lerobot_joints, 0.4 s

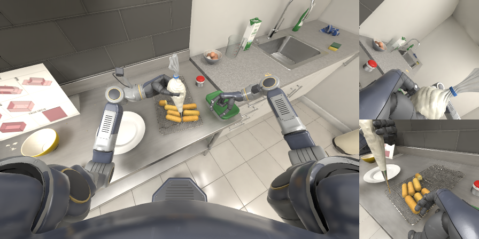R joints 58 54 -69 75 101 -86 -22, 462 -188 136, -46 45 -77, 71 71 0, 40, tips 15 19 125, 23 74 125, 6 74 125, -10 41 66, -21 39 60. L joints 40 28 -47 98 99 -65 29, 452 2 306, -37 -93 0, -93 37 0, 15, tips 14 -19 125, 24 -49 125, 7 -49 126, -10 -41 60, -21 -41 54. Torso joints 693. Base. Head 0 58. Camera 103 -1 640, 53 0 -85, 0 -100 0
{"right_j1.pos": 58.2, "right_j2.pos": 54.4, "right_j3.pos": -68.8, "right_j4.pos": 75.5, "right_j5.pos": 100.8, "right_j6.pos": -85.6, "right_j7.pos": -22.1, "right_grip.pos": 41, "right_thumb_x.pos": 15.1, "right_thumb_y.pos": 19.3, "right_thumb_z.pos": 124.6, "right_index_x.pos": 23.3, "right_index_y.pos": 73.8, "right_index_z.pos": 125.3, "right_middle_x.pos": 5.8, "right_middle_y.pos": 74.4, "right_middle_z.pos": 125.2, "right_ring_x.pos": -9.7, "right_ring_y.pos": 40.5, "right_ring_z.pos": 66.2, "right_little_x.pos": -21.3, "right_little_y.pos": 39.0, "right_little_z.pos": 59.7, "left_j1.pos": 40.2, "left_j2.pos": 27.9, "left_j3.pos": -46.8, "left_j4.pos": 98.2, "left_j5.pos": 99.0, "left_j6.pos": -64.6, "left_j7.pos": 29.0, "left_grip.pos": 16, "left_thumb_x.pos": 13.7, "left_thumb_y.pos": -18.5, "left_thumb_z.pos": 124.9, "left_index_x.pos": 24.4, "left_index_y.pos": -48.6, "left_index_z.pos": 125.2, "left_middle_x.pos": 6.7, "left_middle_y.pos": -48.8, "left_middle_z.pos": 126.2, "left_ring_x.pos": -9.6, "left_ring_y.pos": -41.4, "left_ring_z.pos": 59.7, "left_little_x.pos": -21.4, "left_little_y.pos": -40.5, "left_little_z.pos": 54.4, "t1.pos": 693.0, "forward.pos": 0.0, "left.pos": 0.0, "turn_left.pos": 0.0, "pan.pos": 0.0, "tilt.pos": 58.0}

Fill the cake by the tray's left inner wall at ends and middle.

{"right_j1.pos": 58.3, "right_j2.pos": 54.4, "right_j3.pos": -68.8, "right_j4.pos": 75.6, "right_j5.pos": 100.8, "right_j6.pos": -85.6, "right_j7.pos": -22.0, "right_grip.pos": 42, "right_thumb_x.pos": 15.2, "right_thumb_y.pos": 19.5, "right_thumb_z.pos": 124.2, "right_index_x.pos": 23.3, "right_index_y.pos": 74.0, "right_index_z.pos": 125.4, "right_middle_x.pos": 5.8, "right_middle_y.pos": 74.5, "right_middle_z.pos": 125.3, "right_ring_x.pos": -10.1, "right_ring_y.pos": 40.5, "right_ring_z.pos": 65.9, "right_little_x.pos": -20.5, "right_little_y.pos": 39.0, "right_little_z.pos": 59.1, "left_j1.pos": 40.3, "left_j2.pos": 27.9, "left_j3.pos": -46.8, "left_j4.pos": 98.4, "left_j5.pos": 99.0, "left_j6.pos": -64.6, "left_j7.pos": 29.2, "left_grip.pos": 1, "left_thumb_x.pos": 15.6, "left_thumb_y.pos": -30.1, "left_thumb_z.pos": 123.9, "left_index_x.pos": 23.0, "left_index_y.pos": -44.7, "left_index_z.pos": 123.7, "left_middle_x.pos": 6.0, "left_middle_y.pos": -44.1, "left_middle_z.pos": 124.1, "left_ring_x.pos": -9.7, "left_ring_y.pos": -40.9, "left_ring_z.pos": 60.1, "left_little_x.pos": -21.2, "left_little_y.pos": -40.4, "left_little_z.pos": 54.6, "t1.pos": 693.1, "forward.pos": -8.0, "left.pos": 15.9, "turn_left.pos": 1.2, "pan.pos": 0.0, "tilt.pos": 58.0}
